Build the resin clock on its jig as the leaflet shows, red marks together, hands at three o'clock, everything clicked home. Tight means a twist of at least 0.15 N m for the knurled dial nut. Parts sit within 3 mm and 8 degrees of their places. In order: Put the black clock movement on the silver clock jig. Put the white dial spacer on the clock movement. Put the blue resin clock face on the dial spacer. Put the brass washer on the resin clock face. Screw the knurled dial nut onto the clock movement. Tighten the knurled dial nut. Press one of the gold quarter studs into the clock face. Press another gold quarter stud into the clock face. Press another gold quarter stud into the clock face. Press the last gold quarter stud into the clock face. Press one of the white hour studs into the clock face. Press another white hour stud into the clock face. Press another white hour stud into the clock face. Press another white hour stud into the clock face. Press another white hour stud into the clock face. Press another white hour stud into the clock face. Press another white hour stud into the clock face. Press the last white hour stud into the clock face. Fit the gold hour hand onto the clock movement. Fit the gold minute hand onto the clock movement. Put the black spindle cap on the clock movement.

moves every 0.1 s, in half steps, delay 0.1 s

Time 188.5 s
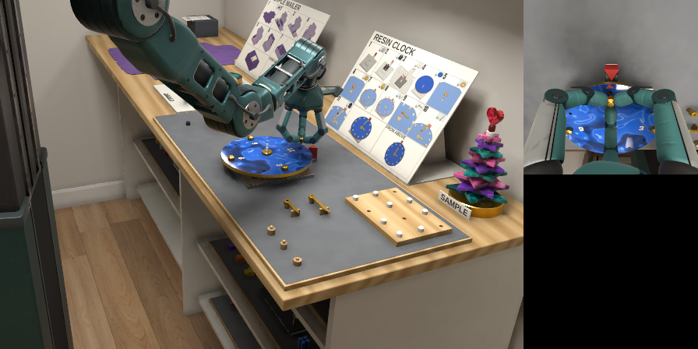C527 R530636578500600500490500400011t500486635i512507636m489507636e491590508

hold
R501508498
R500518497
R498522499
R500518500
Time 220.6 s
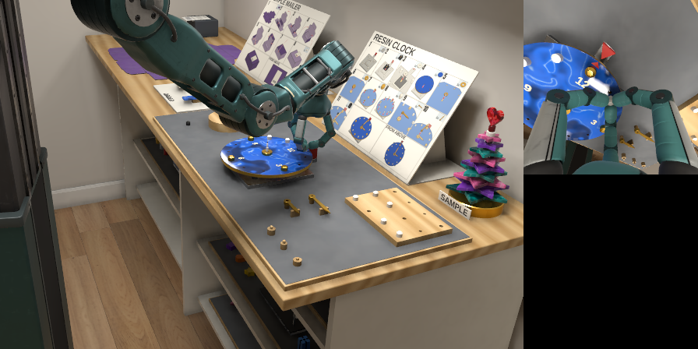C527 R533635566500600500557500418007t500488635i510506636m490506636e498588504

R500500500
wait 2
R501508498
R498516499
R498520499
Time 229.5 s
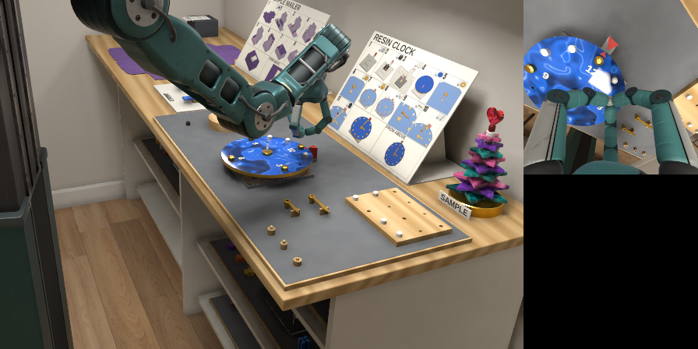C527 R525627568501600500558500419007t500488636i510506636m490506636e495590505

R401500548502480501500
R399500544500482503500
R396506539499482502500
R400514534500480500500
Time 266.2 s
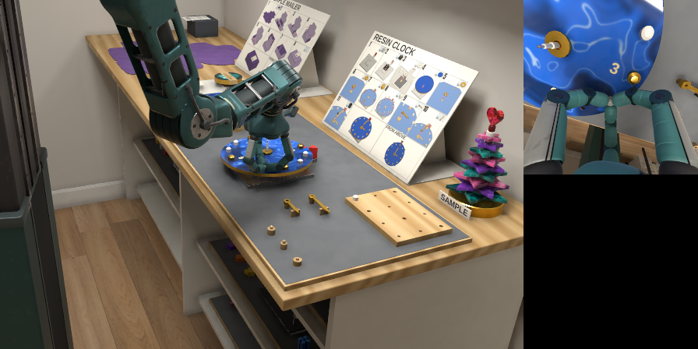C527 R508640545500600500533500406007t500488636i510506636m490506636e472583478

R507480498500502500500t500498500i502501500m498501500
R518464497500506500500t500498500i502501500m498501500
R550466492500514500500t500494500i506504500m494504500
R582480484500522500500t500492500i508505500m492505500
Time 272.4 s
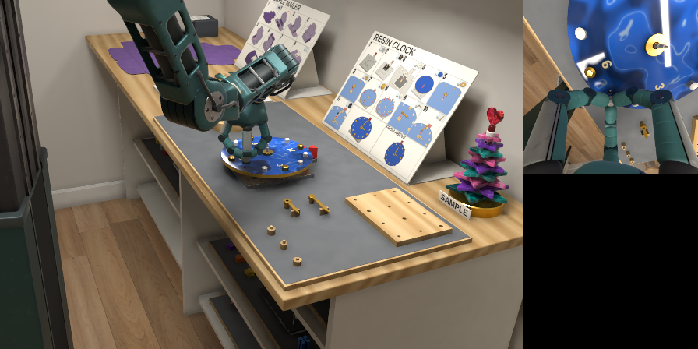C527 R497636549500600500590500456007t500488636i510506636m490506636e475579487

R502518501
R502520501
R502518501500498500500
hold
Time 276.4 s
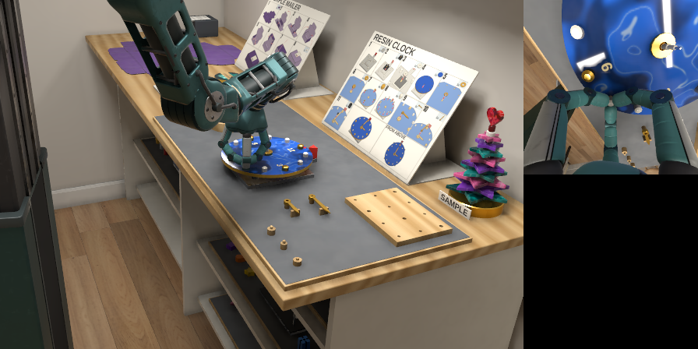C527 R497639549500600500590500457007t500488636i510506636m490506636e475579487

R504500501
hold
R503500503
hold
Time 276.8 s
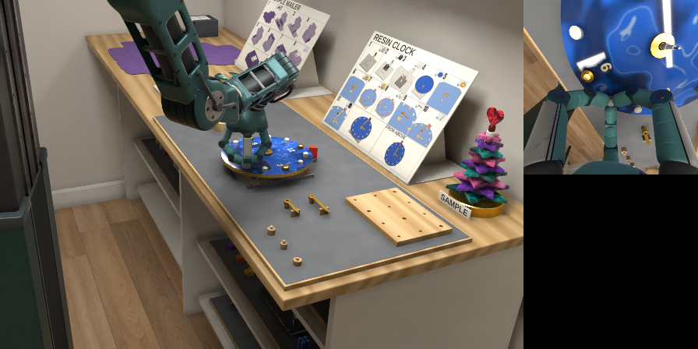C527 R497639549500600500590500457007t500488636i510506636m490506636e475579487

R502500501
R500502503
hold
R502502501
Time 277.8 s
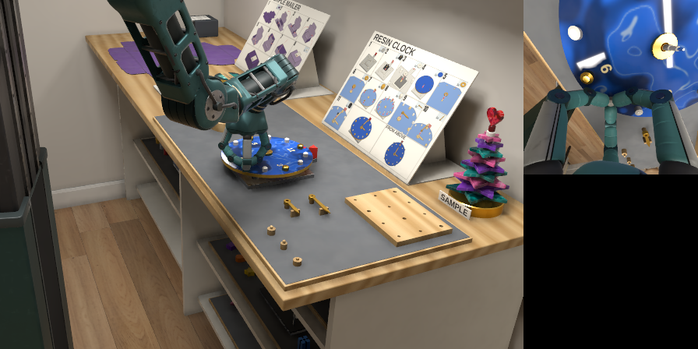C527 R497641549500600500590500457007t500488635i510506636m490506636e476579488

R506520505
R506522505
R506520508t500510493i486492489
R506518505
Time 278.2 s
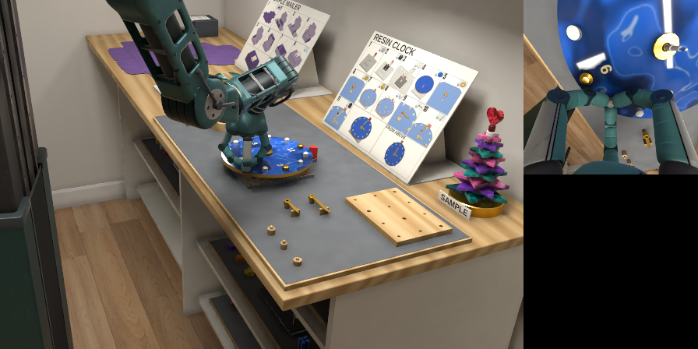C527 R497642549500600500590500457007t500488635i510506634m489506634e476579488

R505510504
R503500503
R502492501
R501488498
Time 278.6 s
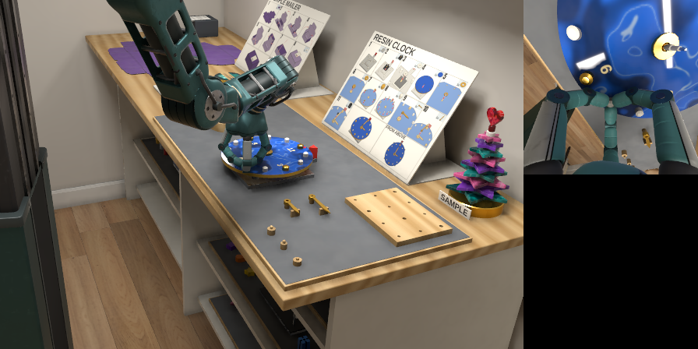C527 R497641549500600500590500457007t500488635i510506635m490506635e475579487

R501488498
hold
hold
hold
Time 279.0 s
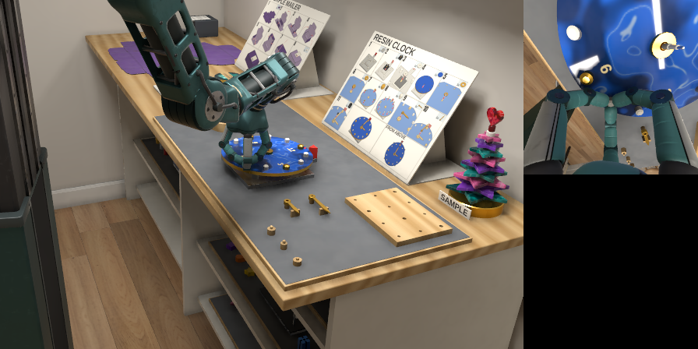C527 R497640549500600500590500457007t500488635i510506635m490506636e475579487

R498502499t500507495i489494492m511494492
R498506499t500503498i496498497m504498497
Rt500499500i501500500m499500500
R500498500t500498500
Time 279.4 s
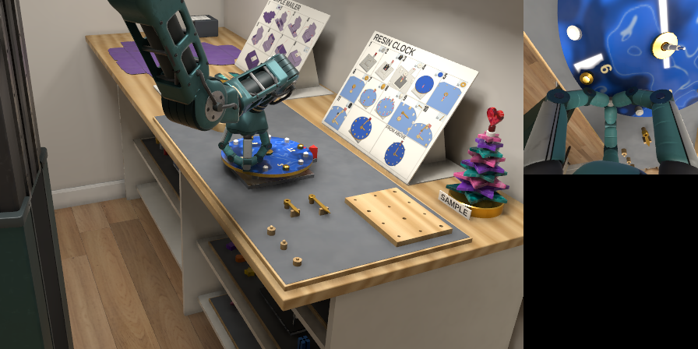C527 R497641549500600500590500457008t500488636i511506636m490506636e475579487

R505480497500504500500t500498500i502501500m498501500
R512466489500512500500t500497500i502501500m498501500
R533470465500526500500t500494500i506503500m494503500
R555482445500540500500t500494500i506504500m494504500
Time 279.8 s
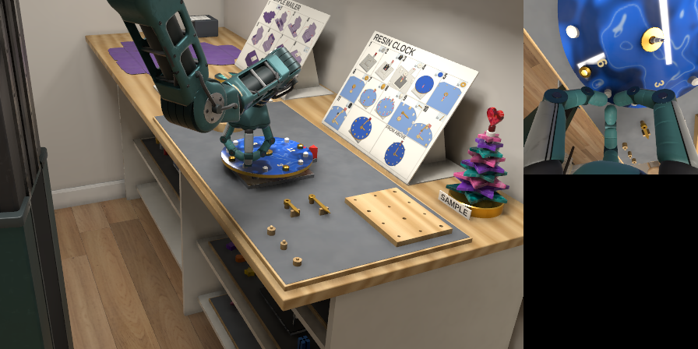C527 R499636547500600500587500451012t500485636i512507636m488507636e475580486

R565492429500550500500t500495501
R566498422500552500500i503502501m497502501
R561504418500552500500
R554508421500550500500
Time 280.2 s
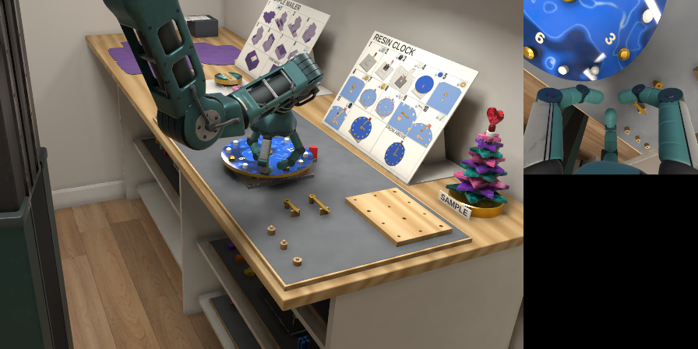C527 R514634530500600501561501420025t500479636i518510636m482510636e475584473

R536520439498540499500
R522528461498528499500
R510530482498514499500
R504524495
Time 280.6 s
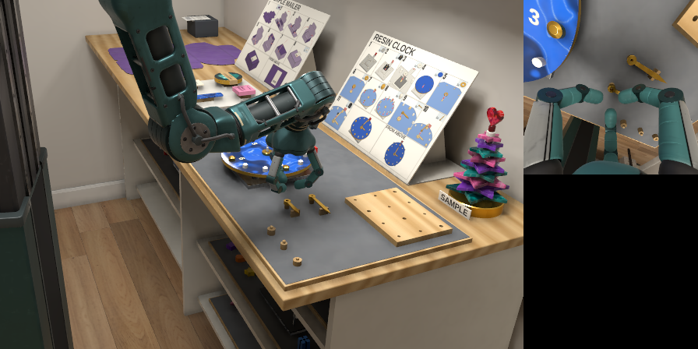C527 R520639520500600501541501409026t500479637i518511637m482511637e472585468

hold
R499504502500500500500
hold
hold
hold
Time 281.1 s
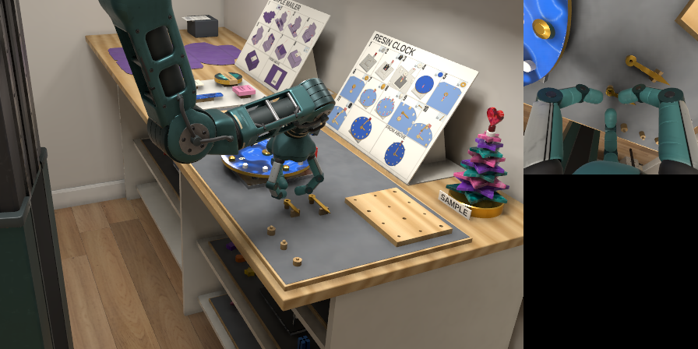C527 R520641520500600500541500409026t500479637i518511637m482511637e472585468

R500512500
R502526501
R502530501
R500526503
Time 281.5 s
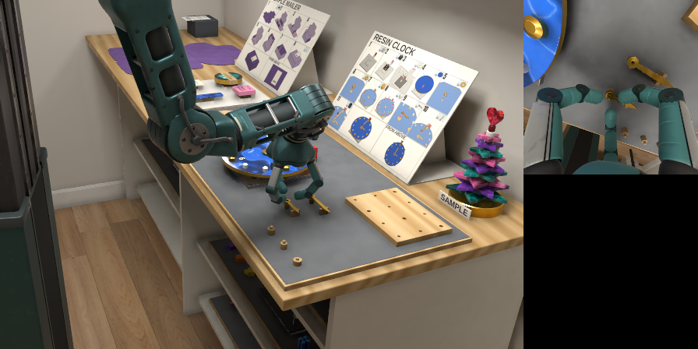C527 R520645520500600500541500409026t500479637i518511637m482511637e472585468

R499516502
R500506500
hold
hold
Rt500504500i498499500m503499500
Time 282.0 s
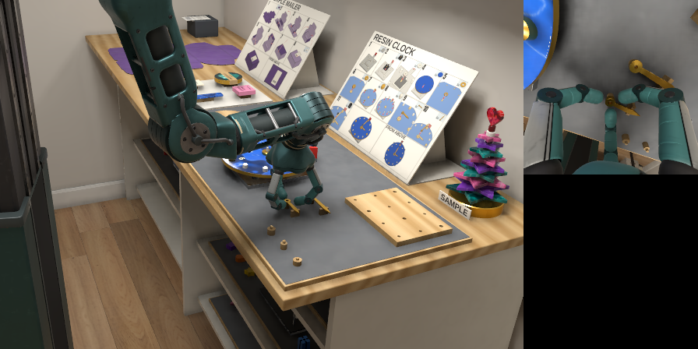C527 R520648521500600500541500409026t500479637i518511637m482511637e472585468

Rt500506500i496497500m504497500
hold
Rt500505500i496497500m505497500
Rt500504500i496497500m505497500
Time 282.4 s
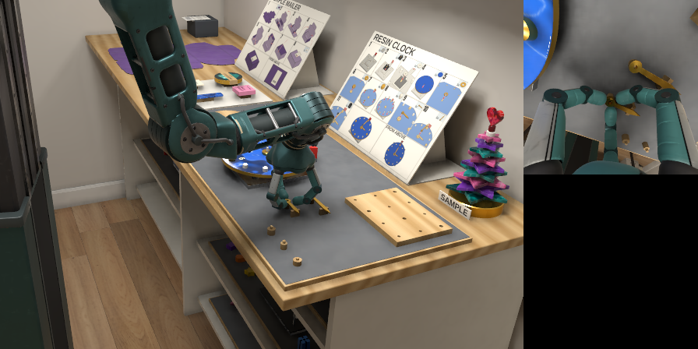C527 R520648521500600500541500409015t500485637i514508637m486508637e472585468

Rt500504500i496497500
Rt500499500i495497500m500500499
Rt500502498i497499498m503498497
Rt500506495i493496493m509495493
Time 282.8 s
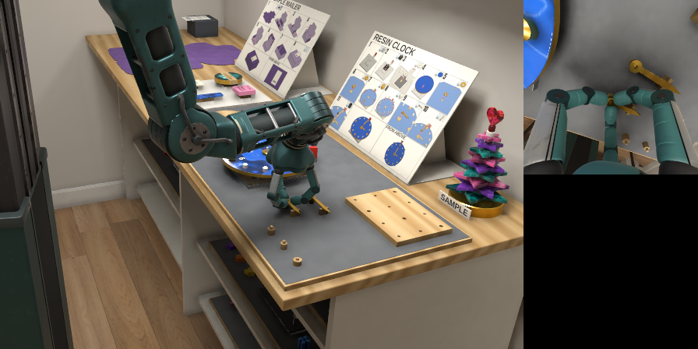C527 R520647521500600500541500409011t500486637i511506637m487507637e472585468

Rt500509494i490494491m512493491
R500496500m511493492
R499476502
R499452507
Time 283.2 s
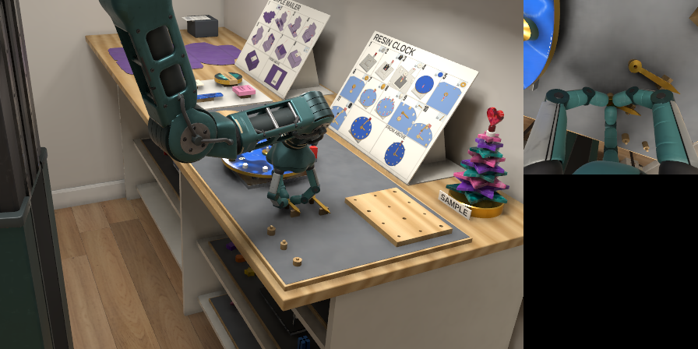C527 R520647521500600500541500409009t500487636i511506636m488507636e472585468

R500430526
R499420548m511493492
R498430576
R491448596499502502500m511493492
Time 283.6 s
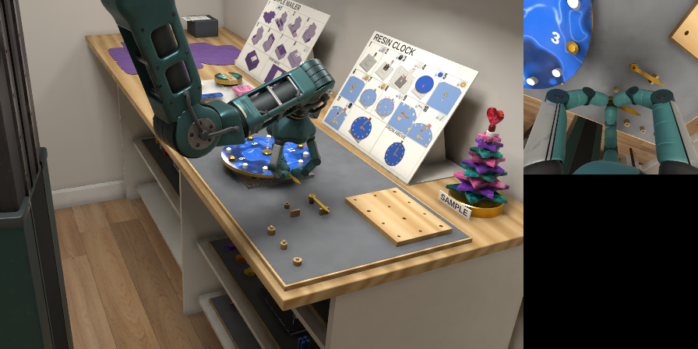C527 R520630530500600500541500409009t500487636i511506636m488507636e476583474

R485466607m511493492
R478478609m511493492
R471488608t500508495m512493492
R467494604t500509494i488493490m513492490
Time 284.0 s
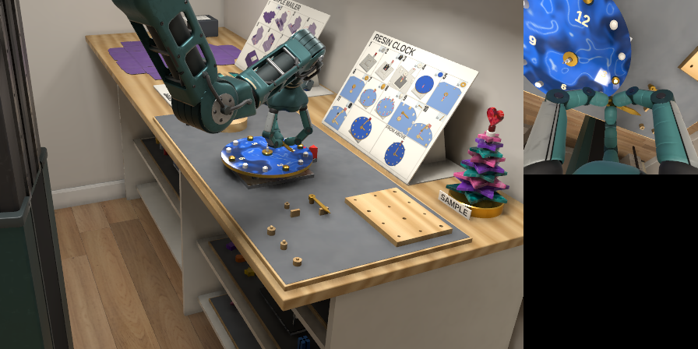C527 R515625554500600499540499408009t500487636i511506636m488507636e481577488

R468506587501502498500t500510493i487492489m515491489
R473516565t500511493i486492488m515491488
R485524534m515491488
R497522510m515491488
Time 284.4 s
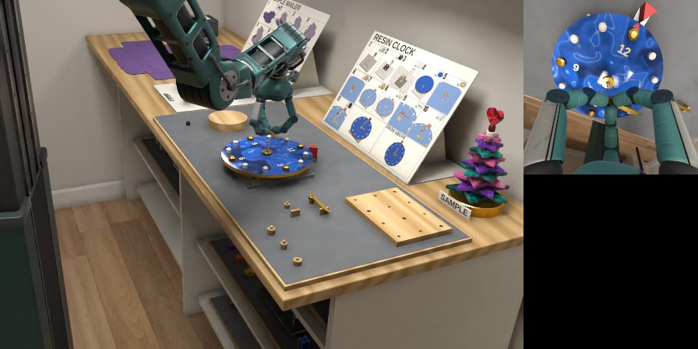C527 R510628568500600499540499408009t500487636i511506636m489507636e481573497

R500514500t500509494i488493490m513492490
Rt500507495i490494492m511493492
R498500499502500501500m511493492
R500500500m511493492
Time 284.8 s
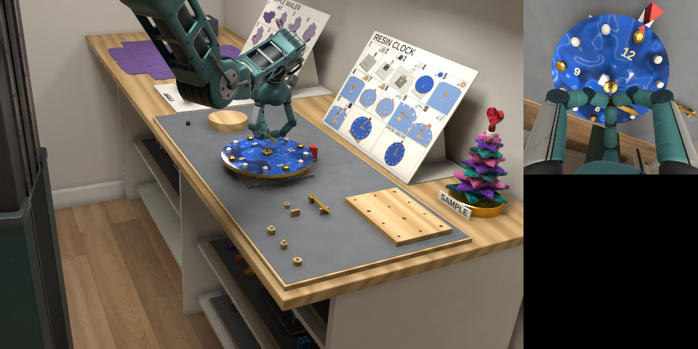C527 R510630568500600500540500408009t500487636i511506636m489507636e480573497

Rm511493492
hold
hold
R501514498
R500530500500502500500
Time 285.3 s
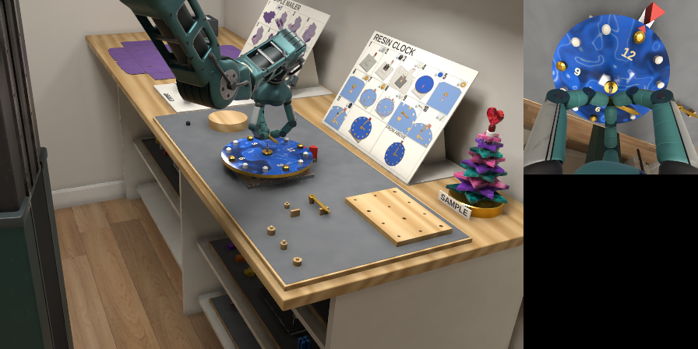C527 R510630568500600500540500408009t500487636i511506636m488507637e481573497

R500536500500504500500
R502532501
R502520501500502500500
Rt500508495i489494491m511492491
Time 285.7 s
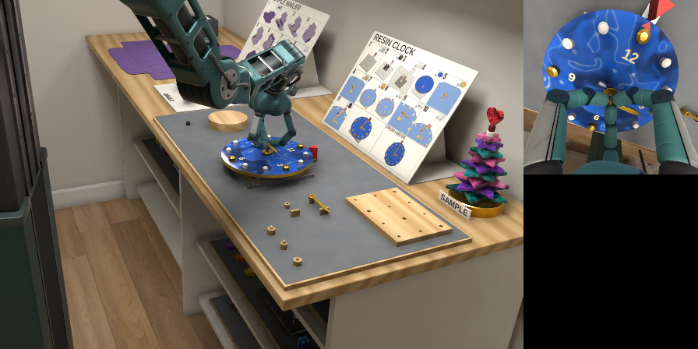C527 R510637568500600500538500407009t500487636i511506636m488507637e481573497

Rt500507495i490494492m511493492
Rm511493492
R501500498m511492492
R501504498m511492491
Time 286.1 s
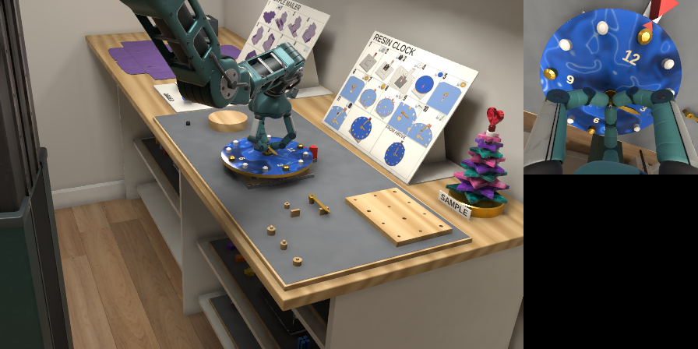C527 R510637568500600500537500407009t500487636i511506636m488507637e481573497

R500508500m511492491
R500514500m511492491
R501518498m511492492
R501522498t500508495i488494491m512492491
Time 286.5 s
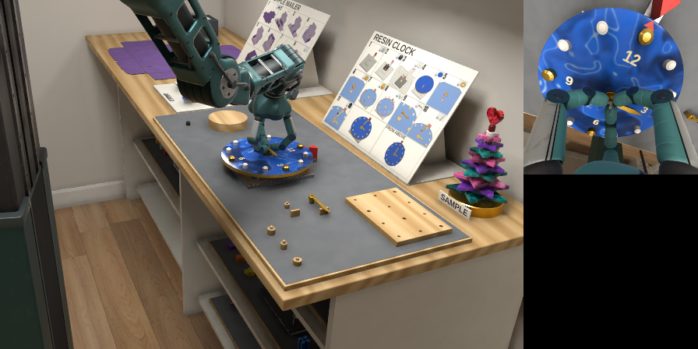C527 R510638568500600500537500407009t500487636i511506636m488507636e481573497

R501526498t500509494i487493489m513491490
Rt500510493i486492488m515490488
Rt500511493i486492489
R501514498
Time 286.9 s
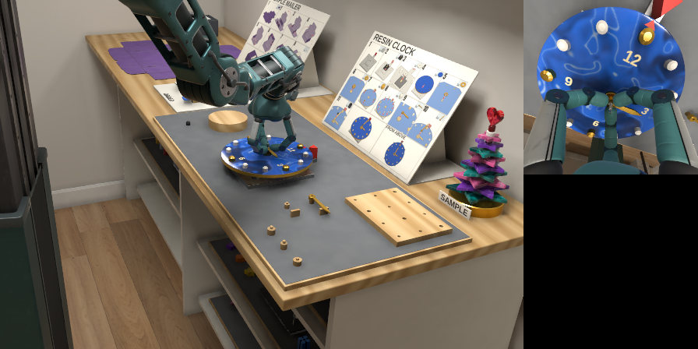C527 R510639568500600501537501407010t500487635i511506635m488507635e481572498

R501506498
R501498498
R501494498
R501494498
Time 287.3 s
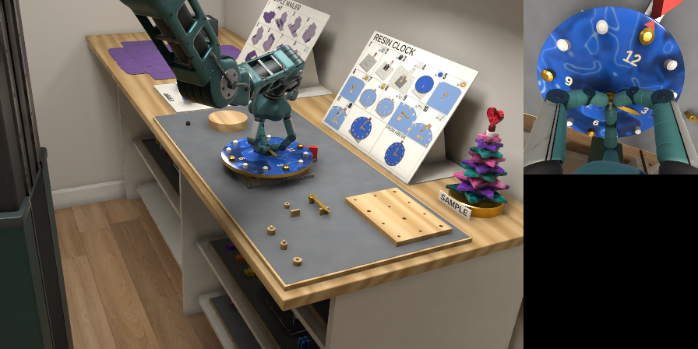C527 R510639568500600500537500407009t500487636i511506636m488507636e481573497

R501494498
hold
hold
hold
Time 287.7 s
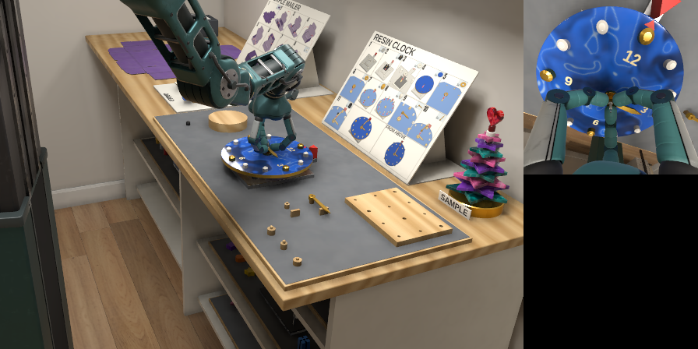C527 R510638568500600500537500407009t500487636i511506636m488507636e481573497

R500500500t500508494i489494491m512493491
R500502500t500503498i496498497m504497497
Rt500499500i501500500m499500500
R500498500t500498500i501501500
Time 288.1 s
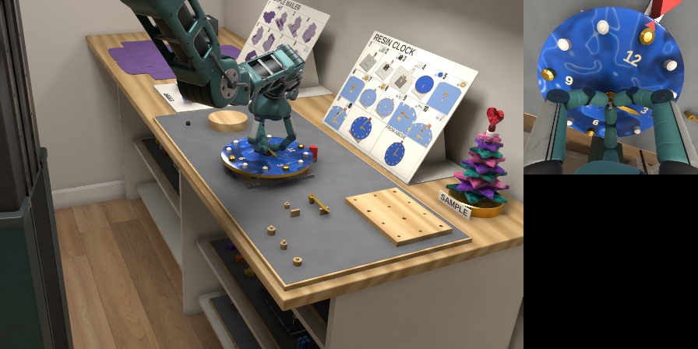C527 R510638568500600500537500407009t500487636i511506636m488507637e481573497

R501482498t500498500i502501500m498501500
R501464498t500497500i503501500m498501500
R501452498500502500500t500494500i505503500m495503500
R505446494500508500500t500494500i506503500m495503500
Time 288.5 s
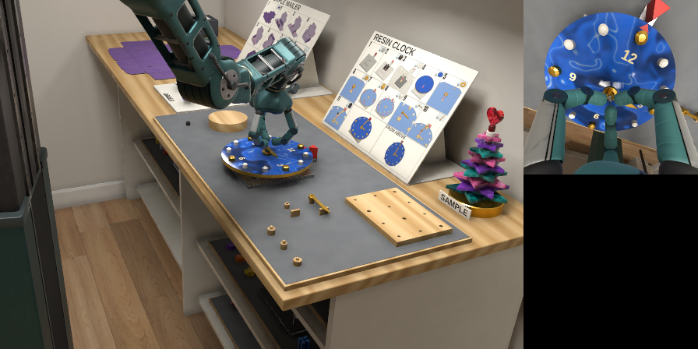C527 R510632568500600500537500407016t500483636i514508636m486508637e480573496

R528442482500516500500
R553444466500524500500
R572458453499528502500
R581476442499528502500
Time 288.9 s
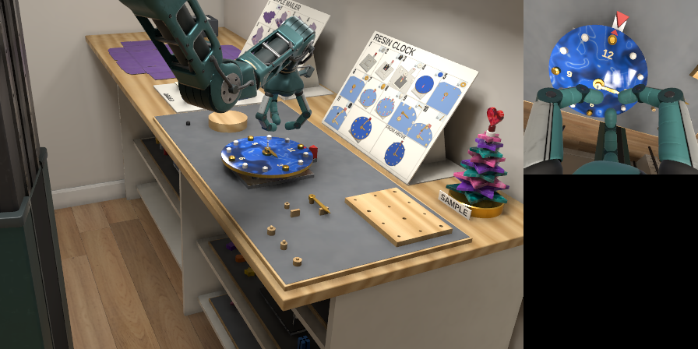C527 R520621562500600501522501402025t500479636i518510636m482510637e483574493

R583486436498528499500
R580494431498530499500
R575498427500530500500
R572500424500528500500
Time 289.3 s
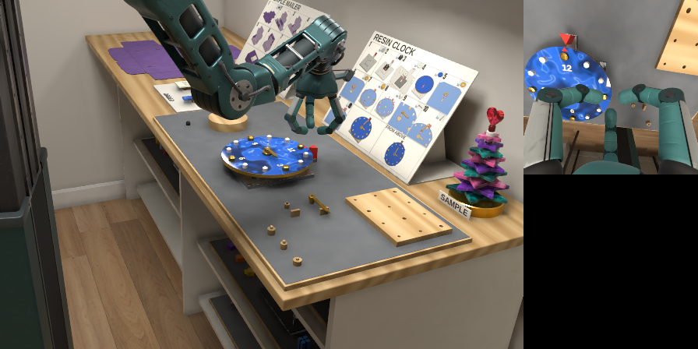C527 R537619547500600501500501400026t500479636i518511636m482511637e489574487

R569500422498528499500
R567500418498530499500
R562500414498530499500
R558500413500530500500
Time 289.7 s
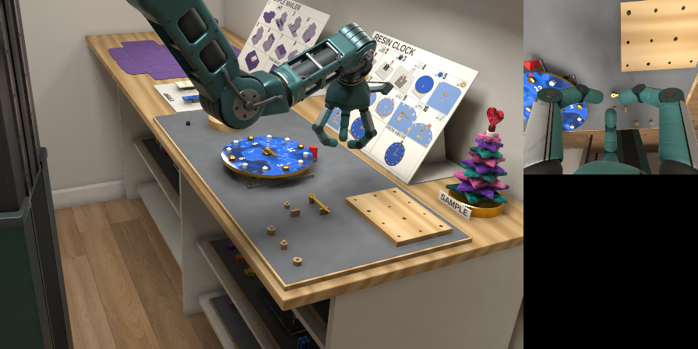C527 R550619532500600500481500402026t500479636i518511636m482511637e492575481

R552500411500530500500
R549500408498530499500
R546500406498528499500
R540500406500528500500
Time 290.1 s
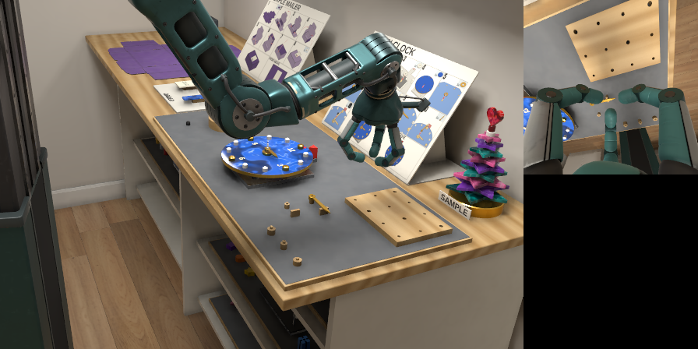C527 R562619510500600500458500409026t500479636i518511636m482511637e495576471

R532500413500526500500
R525500425498522499500
R516500449497516500500
R508500471499510502500
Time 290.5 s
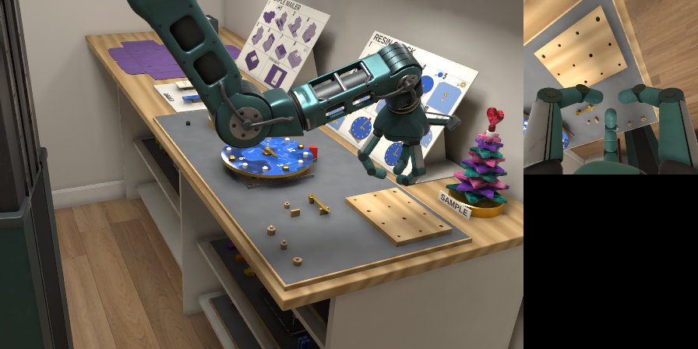C527 R568619495500600501444501417026t500479636i518511636m482511637e495577466

R503500487
R501500496
R500500500498500499500
hold
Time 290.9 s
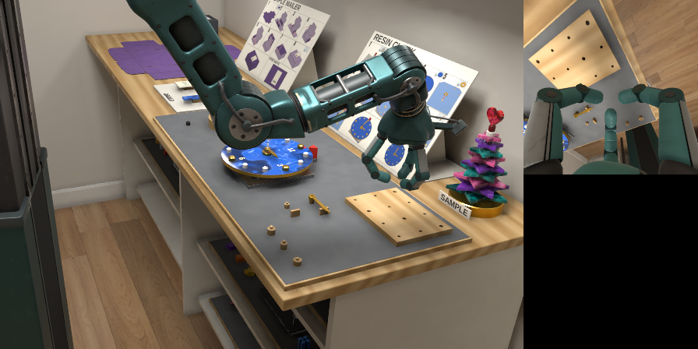C527 R568619492500600500442500419026t500479636i518511636m482511637e496577465

hold
hold
B500500497
B500500490
B500500481
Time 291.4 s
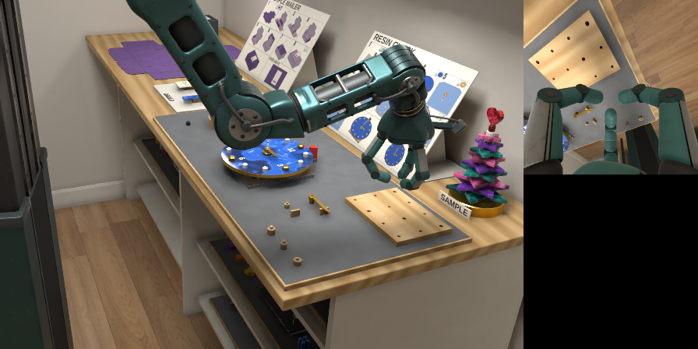C527 R569619492500600500441500419026t500479636i518511636m482511637e496577464

B500500472
R500500497 B500500465
B500500458
B500500451
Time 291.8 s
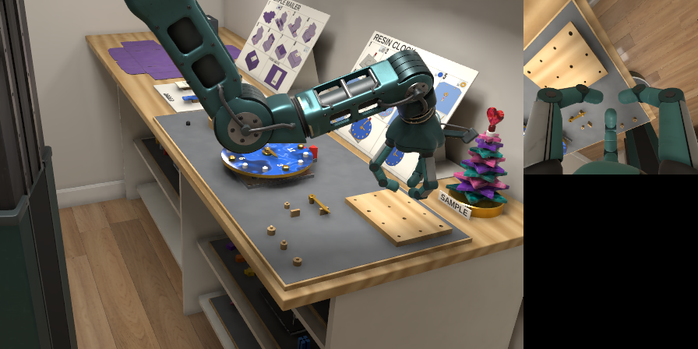C527 R571619482500600500436500424026t500479636i518511636m482511637e496577460

R501500498 B500500445
B500500439
B500500434
B500500429
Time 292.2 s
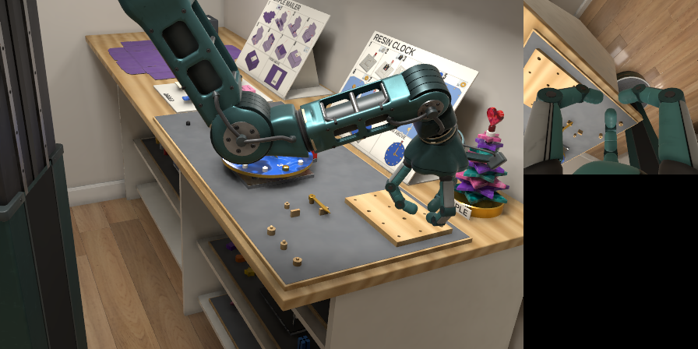C527 R574619460500600500424500435026t500479636i518511636m482511637e497577450

B500500426
R498500499 B500500422
B500500419
B500500416
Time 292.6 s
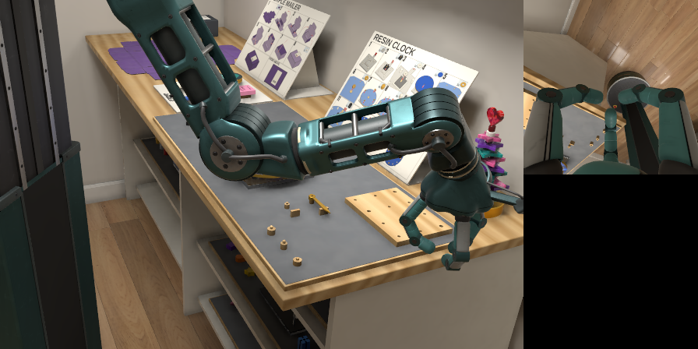C527 R572619429500600500412500453026t500479636i518511636m482511637e495577437

B500500415
B500500415
B500500415
B500500416
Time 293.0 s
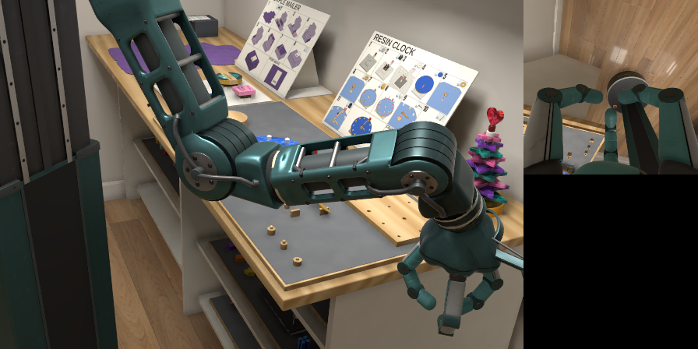C527 R560619391500600500402500479026t500479636i518511636m482511637e486577419

B500500417
B500500420
B500500423
B500500427
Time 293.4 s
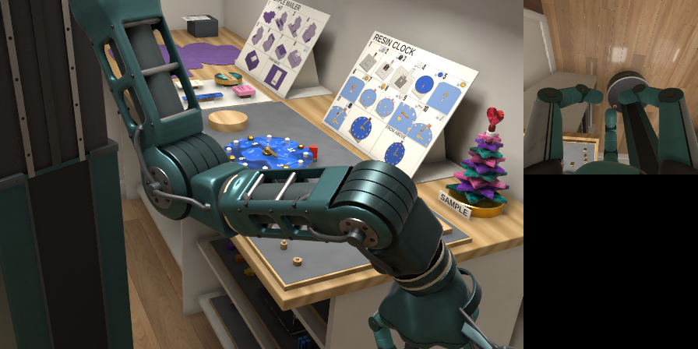C527 R544619366500600500400500501026t500479636i518511636m482511637e479577410

B500500432
B500500437
B500500443
B500500449
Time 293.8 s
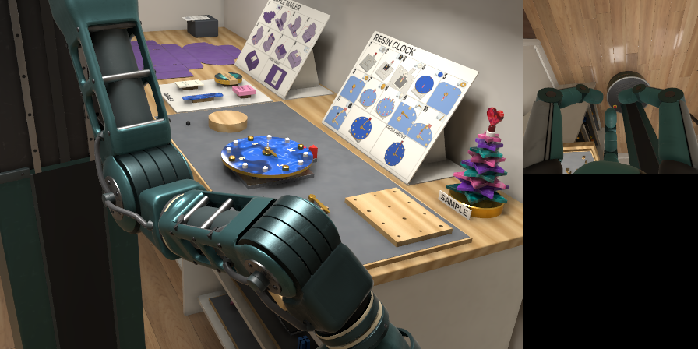C527 R523619345500600500402500521026t500479636i518511636m482511637e469577401

B500500456
R502500501 B500500463
B500500470
B500500477
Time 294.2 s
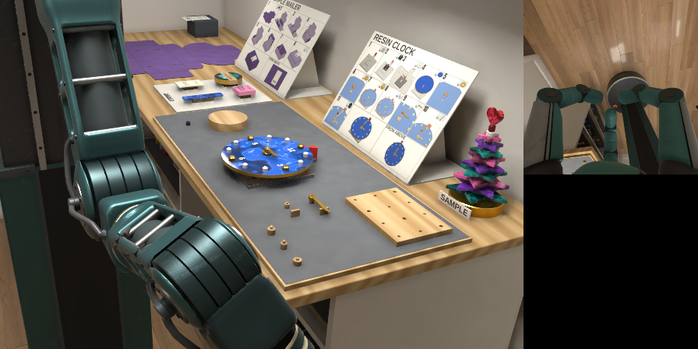C527 R507619333500600500407500536026t500479636i518511636m482511637e461577397

R502500501 B500500485
hold
R503498500 B497500499
B490500501
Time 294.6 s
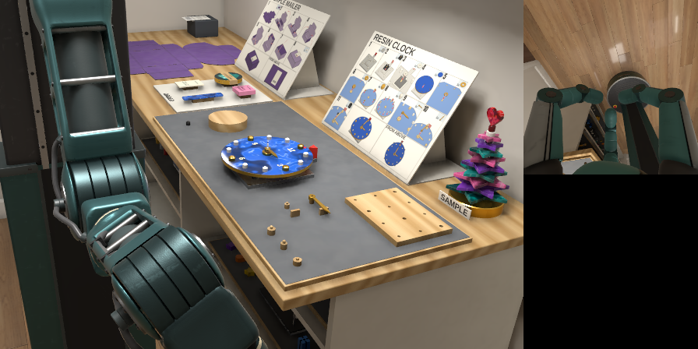C527 R502619331500600500408500539026t500479636i518511636m482511637e459577396

B481500500
R498498506 B472500500
B464500500
B457500500
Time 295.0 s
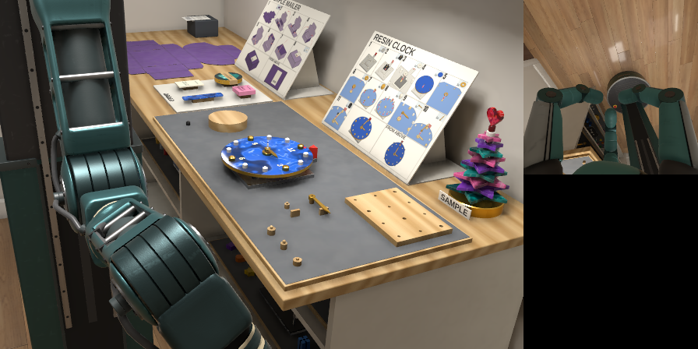C527 R500619337500600500408500539026t500479636i518511636m482511637e457577402

B450500500
B444500500
B439500500
B435500500
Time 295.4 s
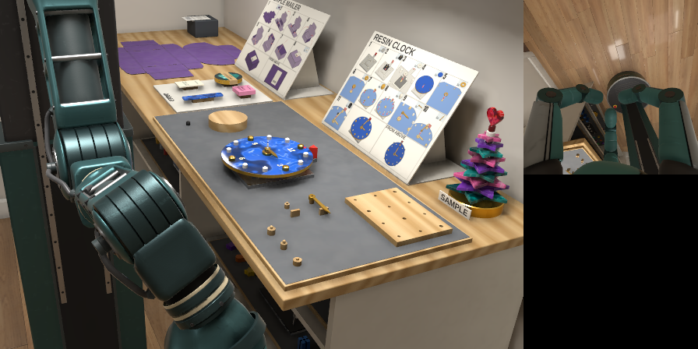C527 R491619359500600500408500539026t500479636i518511636m482511637e446577428

B432500500
B430500500
B428500500
B428500500
